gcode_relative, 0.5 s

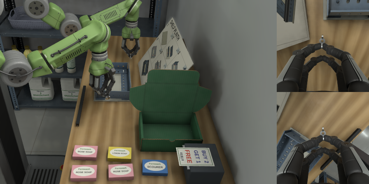R 404 -53 87, 8 -11 -99, -77 -63 1, 0, tips 18 -5 146, 18 8 146, -18 5 145, -18 -4 145. L 521 332 56, 0 0 -100, -100 1 0, 0, tips 18 3 146, 18 -9 146, -18 -5 145, -18 4 145. Base. Camera 467 -964 791, 7 79 -61, 100 -4 6

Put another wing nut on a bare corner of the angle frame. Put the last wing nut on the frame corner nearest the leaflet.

T1 G91 G1 X58.2 Y99.2 Z1.4 A-0.2 B1.3 C6.4 S0.4
T2 G91 G1 X0.0 Y0.8 Z-0.3
